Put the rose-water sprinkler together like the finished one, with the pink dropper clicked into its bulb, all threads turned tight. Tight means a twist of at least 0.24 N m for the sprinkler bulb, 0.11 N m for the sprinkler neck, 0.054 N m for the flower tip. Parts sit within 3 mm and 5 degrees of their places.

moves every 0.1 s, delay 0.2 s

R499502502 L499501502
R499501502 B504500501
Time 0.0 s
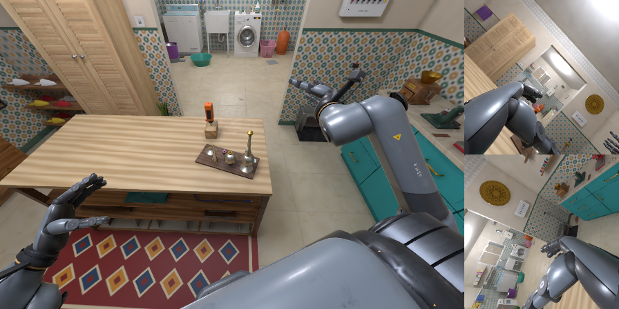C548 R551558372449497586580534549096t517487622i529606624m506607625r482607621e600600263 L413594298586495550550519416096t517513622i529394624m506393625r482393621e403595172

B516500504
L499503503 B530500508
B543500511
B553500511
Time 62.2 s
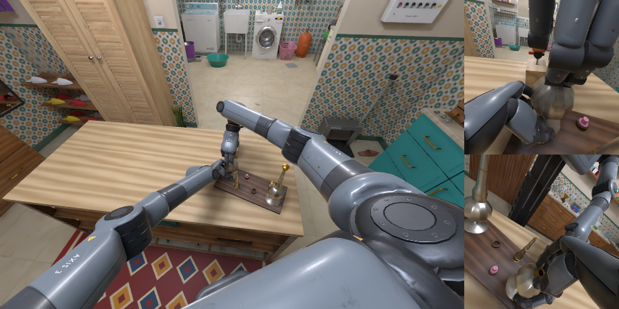C549 R497649374500600500467500406017t517529623i525563624m506563624r486543556e544580326 L495677373569573500506494400025t520482624i526425625m506456570r487459562e439595278

hold
R499503503
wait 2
R500504504499502500500t500499500i500500501m500498501r500497511
R500504504499503500500i500498501m500497501
R500503503500503500500i500497501m500497501
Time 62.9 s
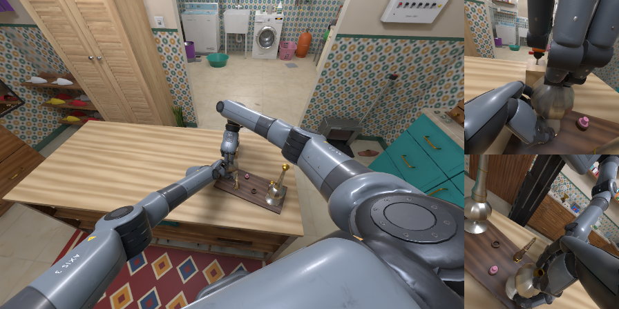C549 R497649374500600500466500406017t517529623i525563624m506563624r487542558e543580326 L495677373569573500506494400025t520482624i526425625m506456570r487459562e439595278

R500503503500504500500t501504499i500499499m500499499r500500502
R501504503500510500500t502516496i500494498m500495497r500501498
R500504503500519500500t502523493i499491496m500492496r500500497
R500503503499532500500t501514496i500494498m500495498r500500497
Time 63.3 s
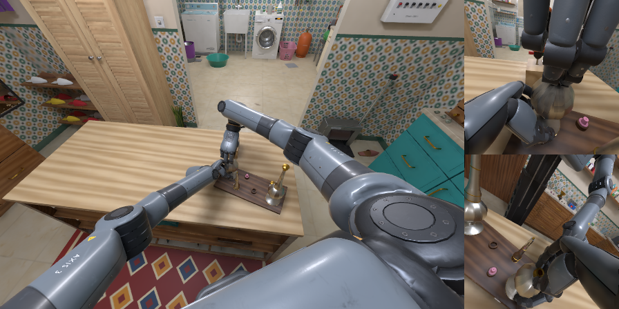C549 R497649374500600501457501410013t517531623i525561624m506560623r487540566e547581326 L495677373569573500506494400025t520482624i526425625m506456570r487459562e439595278

R500503502499543500500t503516496i499492498m500494498r500500497e550509487
R500503502499548501500t504518494i499491497m500493497r500500497
R500503502499550501500t505520493m500492496r500500497
R500504503500550500500i499490496m500491496r500500497
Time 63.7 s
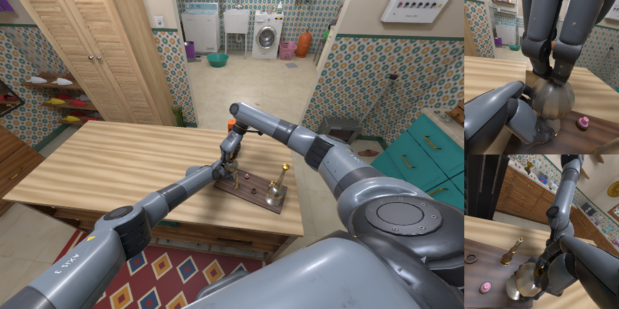C549 R497649374501600500414501449011t515533623i525561624m506559623r487540562e565585320 L495677373569573500506494400025t520482624i526425625m506456570r487459562e438595278

R500504503500549500500t505522492i499488496m500490496
R500504502500548501500r500501497e530508475
R500504502500548501500e519519472
R499504502500548500500t505520493i499489496m500491496e508527472
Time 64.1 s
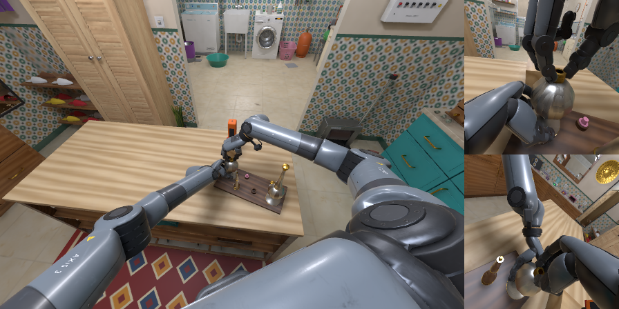C549 R497650374501600500402501521011t516533623i525561624m506559623r487540559e582589309 L495677373569573500506494400025t520482624i526425625m506456570r487459562e439595278

R499505503500548500500t505518494m500492496r500501499e496532474
R499505503500549500500t505517495i499490497m500492497
R499505503500550499500t504516495i499491497m500493497r500501499
R499505503500550499500r500501499
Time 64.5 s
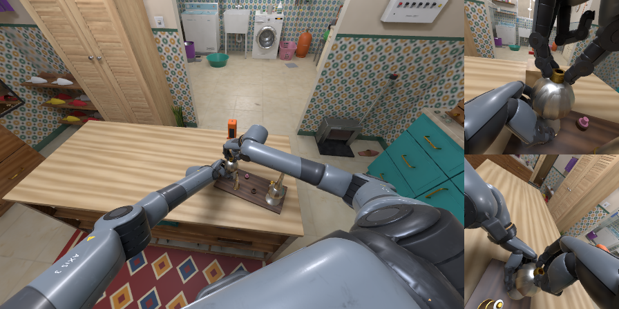C549 R496649373500600500441500581011t516533623i525561624m506559623r487542557e581602298 L495677373569573500506494400025t520482624i526425625m506456570r487459562e438595278

R499506503500550499500t503515495i499491497
R499506504499550499500m500494498
R499506504499547498500i499492498
R499505503500530498500e469504504
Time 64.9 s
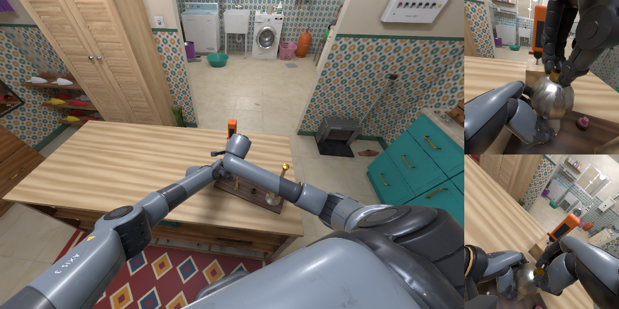C549 R496649374498600500513500599011t516532623i525561624m506559623r486543556e564613294 L495677373569573500506494400025t520482624i526425625m506456570r487459562e439595278

R499505503500511498500
R499506503499502499500 L499516498
Rt505514496
hold
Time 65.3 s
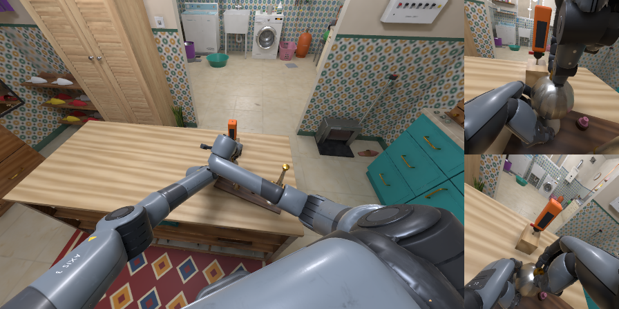C549 R496649374500600501539499592011t516532623i525561625m506559624r486543556e556615295 L495677373569573500506494400025t520482624i526425625m506456570r487459562e439595278

Rt504511497i499494498m500496498
R499506503499496499500t501504499i500498499m500498499
R499506503499491500500t499500500i500501500m500501500
R500505503499475500500t499499500i500501500m500501500
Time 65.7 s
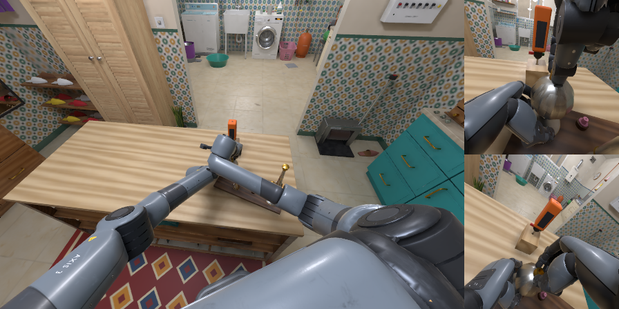C549 R496649374500600501537499593012t516532623i525561625m506559624r486543556e557615295 L495677373569573500506494400025t520482624i526425625m506456570r487459562e440595278

R500505503499458500500t499498500i500502500m500502500
R501504503500450500500t500498500i500502500m500502500e546481504
R500504503500448501500t500498500i500502500m500503501e544474510
R500504503500449501500m500502500 L499515498
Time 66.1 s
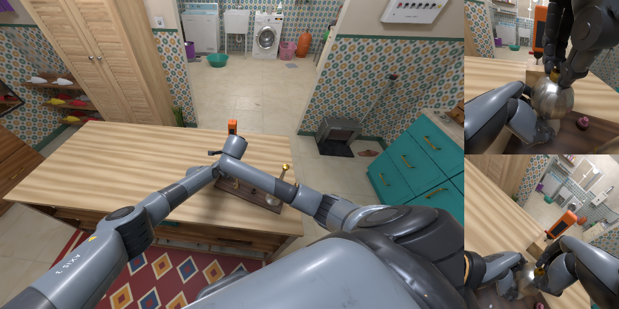C549 R496650374500600500483500599016t516529623i525563625m506561624r486543556e571610295 L495677373569572500506494400025t520482624i526425625m506456570r487459562e439595278

R500503503500449501500i500501500m500502500
R501503503499450501500i500501500m500502500r500500501
R502503504499453501500
R502503505499454500500r500498504
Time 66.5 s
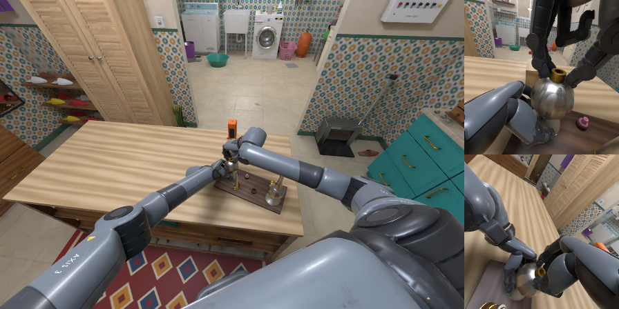C549 R496650373501600501419500559019t516529623i525565625m506564624r486543556e584595303 L495677373569572500506494400025t520482624i526425625m506456570r487459562e439595278

R501503505499453500500t501500500r500499505
R500502504499452501500m500501501r500499505
R499502503499450501500r500499505
R499502503499449500500r500499505
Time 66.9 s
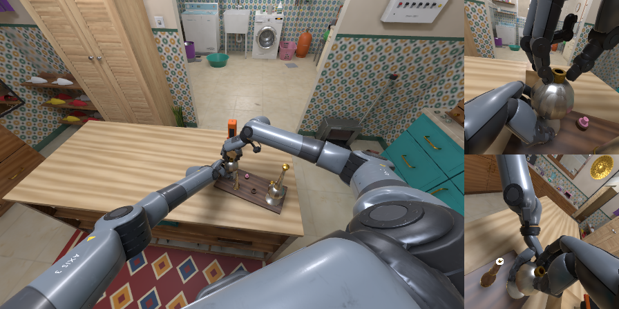C549 R497650374500600501400500492020t516529623i525565625m506564624r487541561e577587314 L495677373569573500506494400025t520482624i526425625m506456570r487459562e439595278

R499503503499448500500
R499503503499447500500
R498503503499447499500r500500501
R499503503499460498500
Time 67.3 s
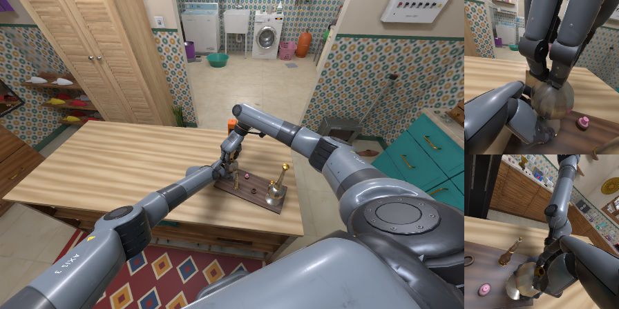C549 R497650374499600501435500424020t517529623i525565625m506565625r487540566e556584324 L495677373569573500506494400025t520482624i526425625m506456570r487459562e438595278

R500502503499480498500
hold
L499515498
hold
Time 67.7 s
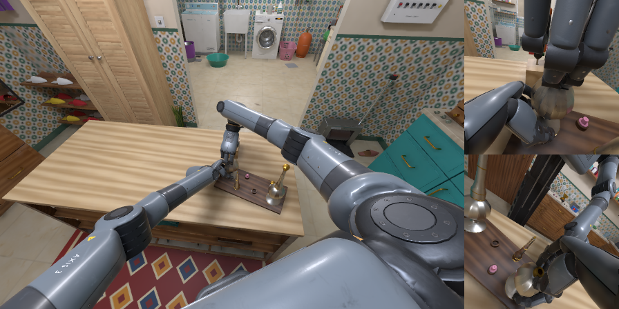C549 R497650374500600500467500406020t517529623i525565625m506565625r487540567e543580326 L495677373569572500506494400025t520482624i526425625m506456570r487459562e439595278

hold
R499504503500501500500t500504500i499495500m500494500
R499504503500503500500
R500503503499503500500i500495500
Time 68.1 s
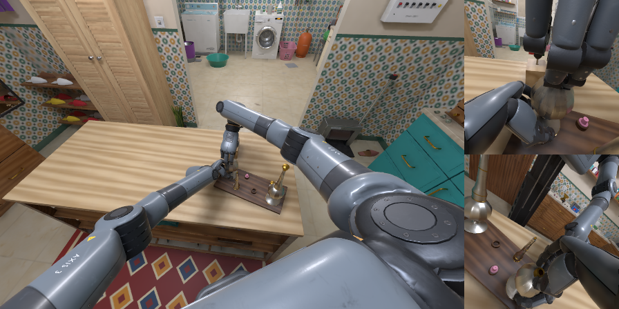C549 R497650374500600500466500406019t517529623i525565625m506564625r487540567e543581326 L496677373569572500506494400025t520482624i526425625m506456570r487459562e439595278

R501503503499505500500t501507498i500497499m500498498r500500499
R500504503500511500500t502518494i499492497m500494496r500500497
R500504503500519500500t503524491i499490496m500491495
R500503503499533500500t503522492m500493496r500500497e540506491
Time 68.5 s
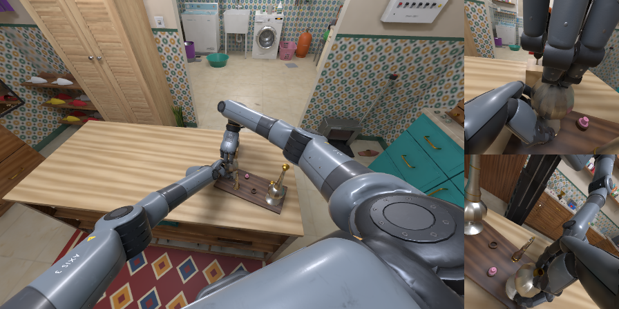C549 R497650374500600501453501412011t516532623i525561625m506559623r487540565e547582326 L495677373569572500506494400026t520483624i526425625m506456570r487459562e439595278

R501503503499546500500t505523492i499488496m500491497r500500497
R501503502499553501500r500500497
R500503502500554501500r500500497
R500503502500553500500t506520493i499489496m500492496r500500497
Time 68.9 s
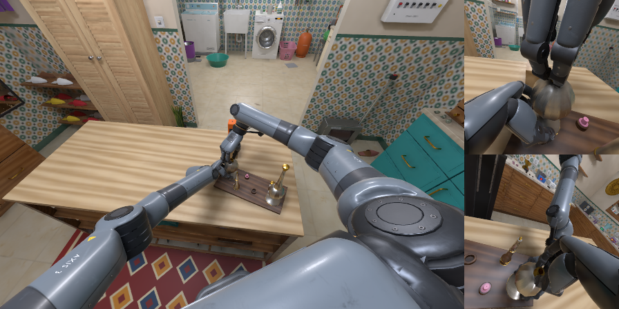C549 R497650374501600500412501452010t514533623i525561624m506558624r487540562e566586319 L495677373569573500506494400026t520483624i526425625m506456570r487459562e439595278

R500504502499552500500t506517495i499491497m500493497e538507473
R499504502499550501500t507515495i499492497m500495497r500501498e526516471
R499503502500548501500t508514496m500496498r500501498e516521472
R499503503500549500500t506513496i499494498
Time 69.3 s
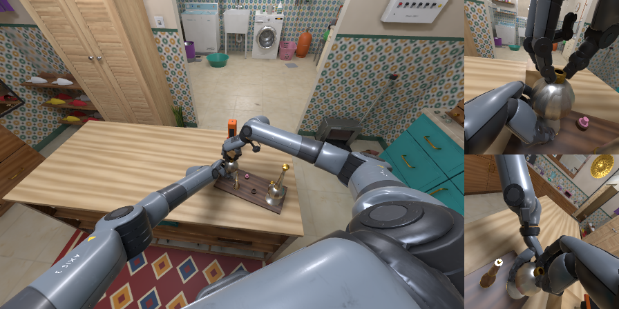C549 R497650374501600499404501528010t515533623i525560624m506559624r487541559e582591308 L495677373569573500506494400025t520482624i526425625m506456570r487459562e439595278

R499504504500550500500t506514496m500493497r500501499
R500504504501551500500t505516495i499493498m500491497
R500504504500553499500t502517494m500490496r500501499
R499505504500550499500t503517494
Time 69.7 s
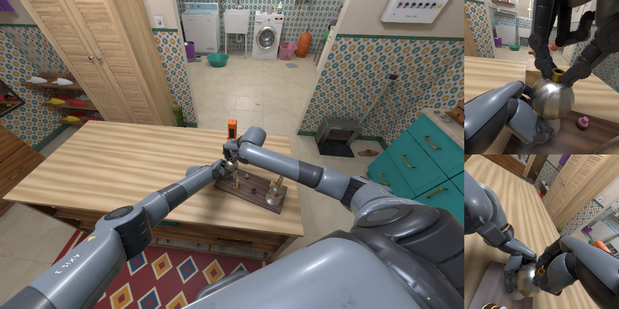C549 R496650373500600500449500586011t517533623i525559624m506561624r487542557e579604297 L495677373569573500506494400025t520482624i526425625m506456570r487459562e439595278

R500505505500544499500
R502505504499536499500t505516495i500497499m500490496
R503505504499528499500
R503506503499522499500
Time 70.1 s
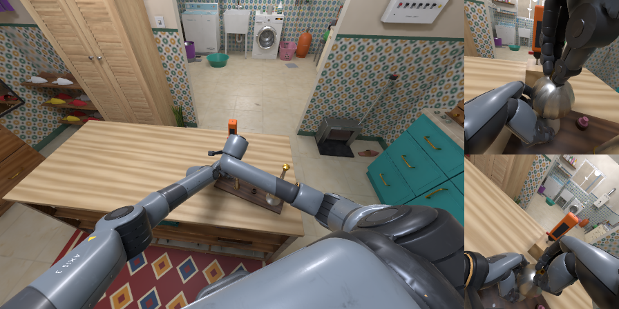C549 R496649374499600501518500598008t518534623i524555623m506562625r486543556e564613294 L496677373569572500506494400025t520482624i526425625m506456570r487459562e440595278

R503506502499517499500t499512496m500486494
R504506502499511499500t498510497m500489496
hold
R504506501498502499500t498509497i500501500
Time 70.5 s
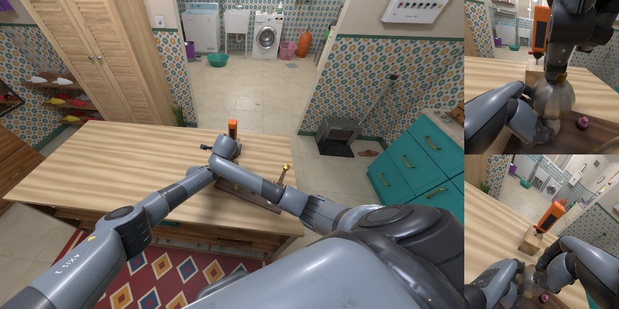C549 R495649374499600502538499593005t520537622i524554623m506563625r486543556e556615294 L496677373569572500506494400025t520482624i526425625m506456570r487459562e439595278

Rm500489496
R503506502t497508497i500501501
Rt497507498i500501501m500489496
R504506501499497499500t498504499m500494498
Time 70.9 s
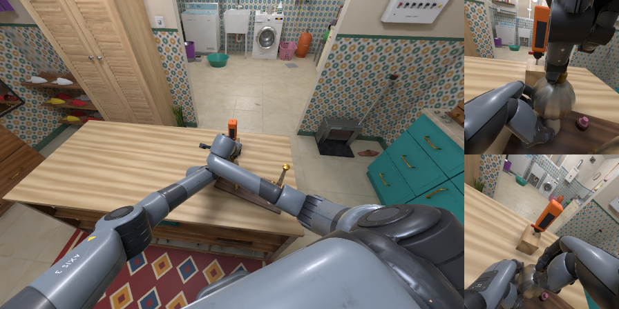C549 R495649374500600501540499592006t520537623i524556623m506563625r486543556e555615294 L496677373569572500506494400025t520482624i526425625m506456570r487459562e439595278

R505506501499494500500t500501500i500499499m500499500
R506506501499481500500t500499500i500500499m500501500
R506506501499462500500i500501500m500502500
R505506502499450500500t498498500i500502500m500503500e549482502
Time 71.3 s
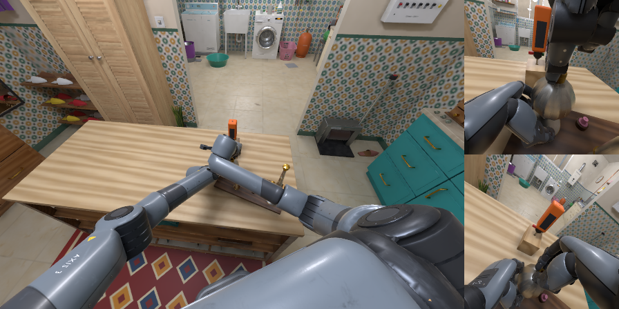C549 R496649374500600501527499596008t522535623i524557623m506563626r486543556e560615293 L496677373569572500506494400026t520483624i526425625m506456570r487459562e440595278

R505506502499446500500t497498500i500502500m500504500e549474508
R504505502499445500500t498499499i500501499m500502500e542468513
R502504503500445501500t498500499e534462520
R501504503500458502500i500497498
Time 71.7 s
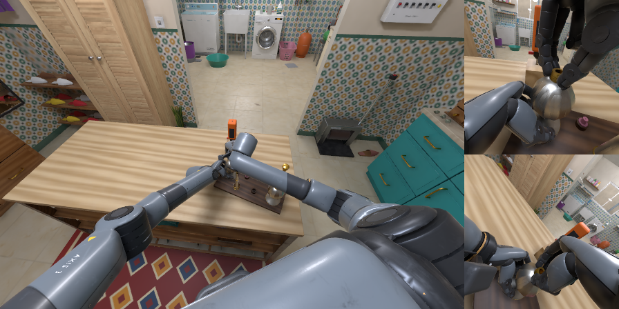C549 R497650373501600500451500587017t520531623i525563624m506567625r486543556e578605297 L495677373569573500506494400026t520483624i526425625m506456570r487459562e439595278

R501503503499479502500t499501499
Ri500496498
hold
R500503503500500500500i500495499
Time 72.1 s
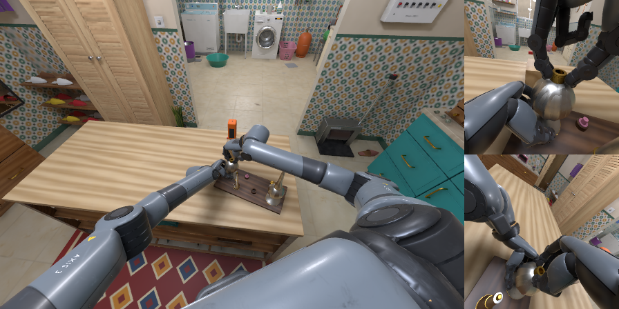C549 R497650373500600500422500563017t519531622i525562623m506567625r486543556e584596301 L495677373569572500506494400026t520483624i526425624m506456570r487459562e439595278

Rt498499500i500503501m500497498r500498510
Rt498503500i500502501m500494498r500498508
Rt500514496i500497499m500490496r500499505
R498504503499501500500t502526490i499489496m500487494r500501498
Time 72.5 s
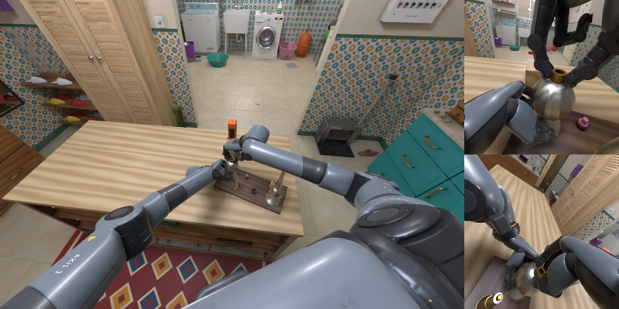C549 R497650373500600501422499563017t518531622i525564624m506564624r487540563e584597301 L495677373569572500506494400026t520483624i526425624m506456570r487459562e439595278

R497504503499503500500m500489495r500500497
R498503504500504500500i499490497r500500497
R498503504500507500500t503526489i499489497m500489496r500500497
R498503504499513500500t503529486i499487496m500487494
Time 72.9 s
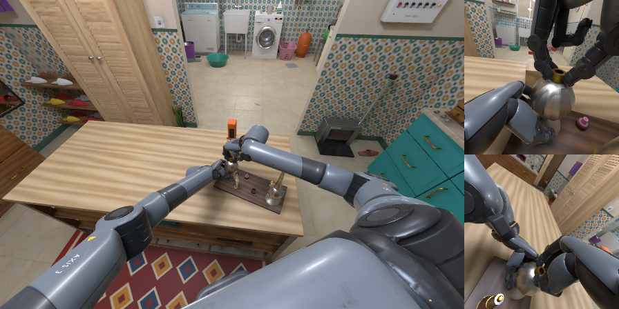C549 R497650373500600500425500566011t518534622i525562623m506561623r487541561e583597301 L495677373569573500506494400026t520483624i526425625m506456570r487459562e439595278

R498503504499522500500t504531485i499487495m500486493r500501497
R498503504500530500500t505534484i499484495m500483493
R499504504500535500500i499485495m500482492
R499504505499537499500
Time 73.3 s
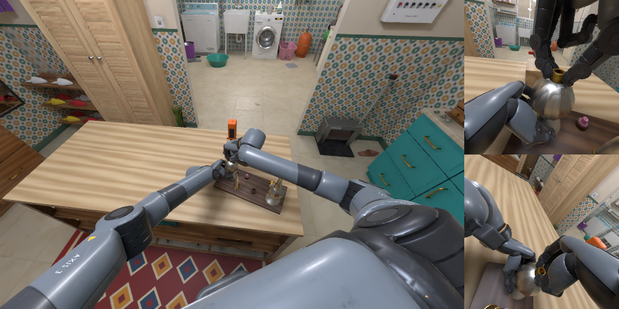C549 R496650373500600500448500586010t514534622i525559623m506561623r487542557e579604297 L495677373569573500506494400025t520482624i526425625m506456570r487459562e439595278

R499504505499537499500t510531486i499489496m500484493r500501499
R500504505499537499500t513528488i499492497m500486494
R501504504499534499500t515526490i500495498m500487495 L498516499
R501504504499528499500t515524491i500497498m500488495
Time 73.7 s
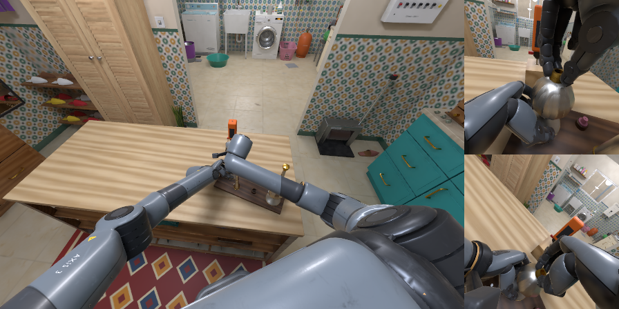C549 R496650374499600500501500600008t509534622i524556623m506561624r486543556e567613294 L496677373569573500506494400025t520482624i526425625m506456570r487459562e439595278

R501504504499522499500t516522492
R503505504499518499500t508520492i500499499m500488495
R503505503499512500500t501516493i500499499m500484493 L498516498
Rt497513495i500495499m500483493
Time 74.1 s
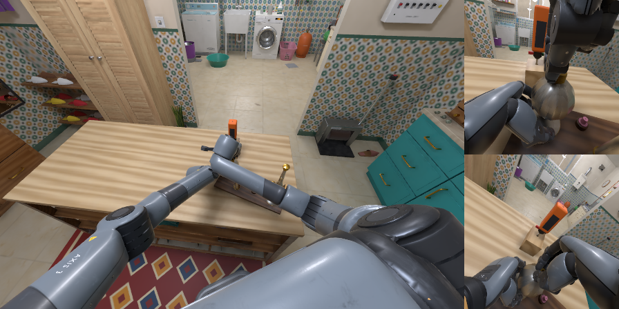C549 R496649374500600501535499594001t524542620i524555622m506563624r486543556e557615294 L496677373569572500506494400026t520483624i526425625m506456570r487459562e440595278

Rt497514494i500494498m500482492 L498515498
Rt497519492i499493498m500484494
R503505501499500499500
Rt497517492m500485494e504498502
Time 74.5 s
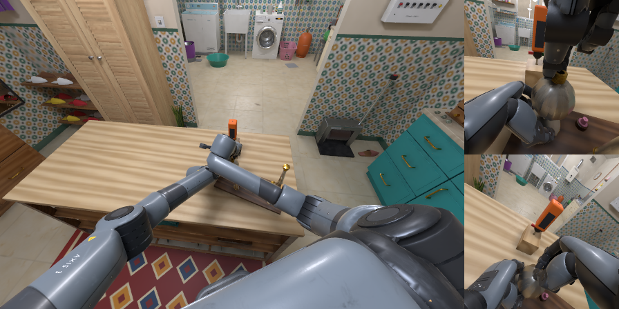C549 R495649374499600501539499592000t524541621i524554622m506562624r486543556e555615294 L496677373569572500506494400026t520483624i526426624m506456570r487459562e439595278

Rt497515493i500495498m500485494 L497515498
Rt496512495i500496499m500487495
Rt496507498i500495499m500491497
R501503503500500500500t496506498i500496499m500492497
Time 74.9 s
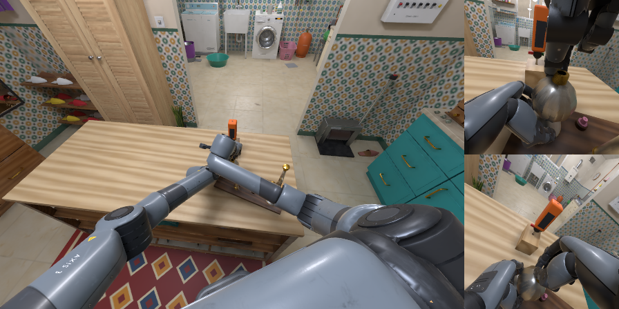C549 R496649374500600501540499592000t523545620i524556623m506558624r486543556e556615294 L496677373569572499506493400027t521485624i526427624m506456570r487459562e439595278

Rt496507498i500495499
Rt496508497i500495499m500492497
R501503501
Rt497509496i500494498
R501504500499496500500t496505498i500496499m500495497r500500501
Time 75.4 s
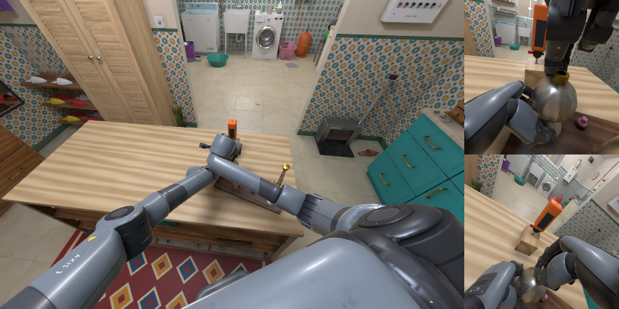C549 R496649375500600502540498591000t523544621i524556624m506556624r486543556e555615295 L496677373569572499506493400027t522485624i526427624m506456570r487459562e439595278

R502505498498492500500t495496501i500502500m500502499r500499505
R502505498498478500500t494486502i501508501m500508500r500498506
R502505499499460500500t494483503i501508501m500509501r500499505
R503505499500451500500t493480504r500499506e548483500
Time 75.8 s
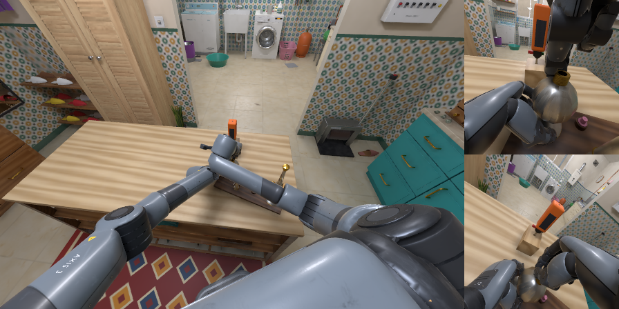C549 R496649374500600501525499597000t523545620i525560624m506559624r487542560e560614294 L496677373569572499506493400027t522485624i526427624m506456570r487459562e440595278

R504505499499449500500t492478504m500503500r500499505e547476506
R504506499499448500500t491476504i500501500e542471511
R504507500499448501500t490475504
R505506503500449501500t491480501
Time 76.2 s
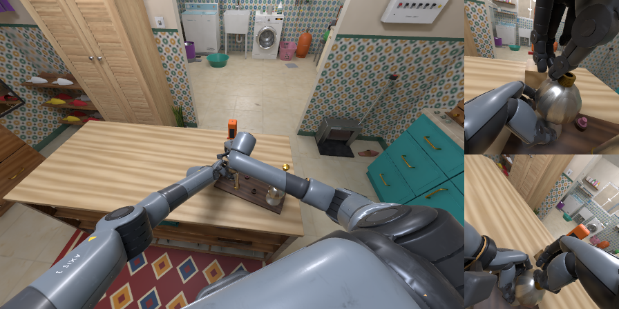C549 R495649373501600501444500583016t520533622i525565625m506565624r487540567e578605297 L496677373569572500506494400027t523485624i526427624m506456570r487459562e439595278

R506507504499450501500t491481501
R507508505499451500500t491482501 L496516500
R507508506500453500500t491483501 Lt492488499i499508499m500500499r500499499
R506509507500462501500 Lt492487498i499510498
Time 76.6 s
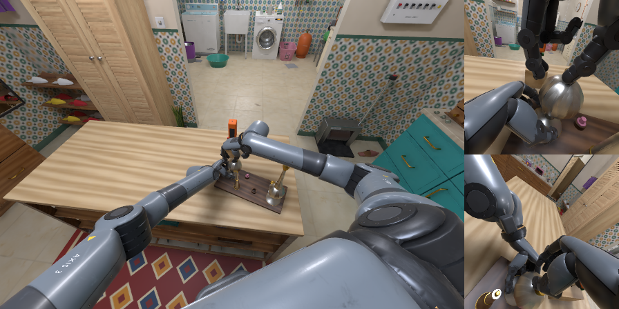C549 R496649373501600500405501532021t518528623i525565625m506565624r487540567e583590309 L496676373569572499506493400027t526484624i526426625m506456570r487459562e439595279

R505509508499480501500
R505509508499494501500t491485501 Lt490486498i499511498m500500498r500500498
Rt491485502 Lt489485498i499512498m500500497
L498517502t490484498i499513498r500499498
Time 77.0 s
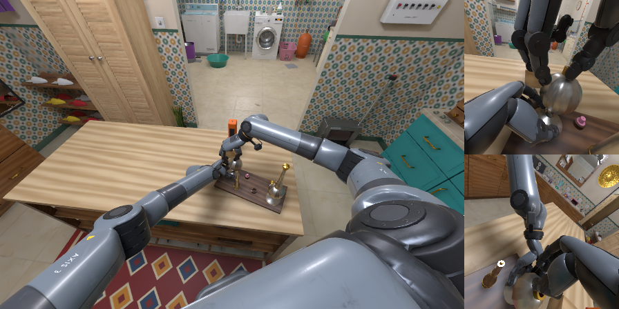C549 R496648373500600500400500498022t517527623i525565625m506565624r487540567e579587314 L496676373570572498506491401025t529483623i526427625m506456568r487459561e439595279

R506510509t498498501i499494499m500496500 Lt490483497i499514497m500499498r500499498
R507510511500501500500t500504500 Lt490482497i499515497m500499498r500499498
R507510512500502500500t500504500i500495500m500496500 Lt490483497i499513497
R506510511500503500500t498501500m500497500 Lt490484497i499512497m500500498r500500499
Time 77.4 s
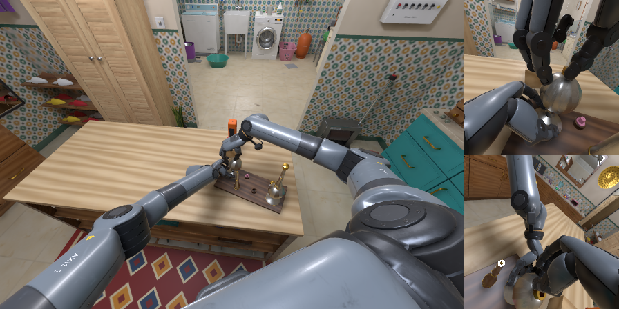C548 R497648374500600500400500499013t519532623i525561624m506563624r487540567e579587314 L496676373569572498506492401025t528482624i526427625m506455565r487458558e439595279

R504508509500506501500i500499500 Lt490485498i499511498r500500499
R503508508500512501500t496502499i500495498m500495498r500500498 Lt490486498i499509498
R503508508500523500500t497507497i499492497m500492497r500500497e510510485 Lt491487498
R504508508500536499500t496507498m500493497r500500497e510520476 Lt491488498i499508498
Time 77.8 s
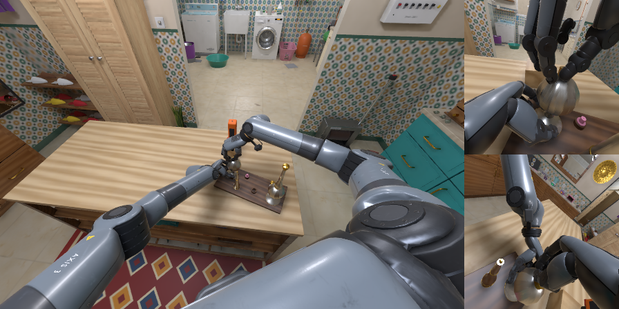C549 R497649374500600500401500511000t523542620i525558624m506559624r487540566e581588312 L496676373569572498506492401025t527483624i526428625m506455563r486458557e438595279

R503506506500544500500t496503499r500500497e507525473 Li499508499
R502506506500549500500t495499501i500496499m500499500r500500497e499530473
R501507507500551500500t496497502i500498500m500500501r500500497e486535475 Lt493488498i499509498
R502507506500553499500t496496502r500500497e474535478
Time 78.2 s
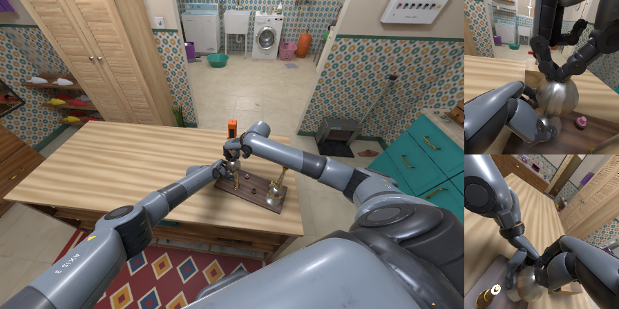C549 R497649374500600499426501568000t521544620i524556624m506556623r487540562e582599301 L496676373569572499506493400024t524481624i526427625m506455563r486458557e439595279

R503507505500553499500r500500497e466531484 Lt494490498i499508498
R503508504500547499500t496497501i500499500r500501498e464523491 Lt495489499
R503508504500539498500t496497500m500498499r500501500e466515497 Lt496486498i499511498
R503508504500531498500t497497500i500501500m500498499r500501502 Lt496487498i499509499
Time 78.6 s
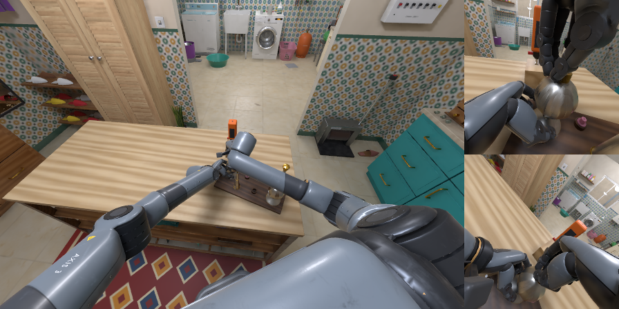C549 R496649375499600500494500600001t520540622i524555624m506558625r487540559e569612294 L496676373569572499506493400024t522482624i526427624m506455563r486458557e439595279

R503508503499525499500t497498500r500500503 Lt496491499i500505500m500500502r500500501
R504507503499519499500m500498500r500500503 Lm500500503r500501502
R504507503499514499500t496501500 Lm500501503r500501503
R504506502499507499500t496504499i500499500
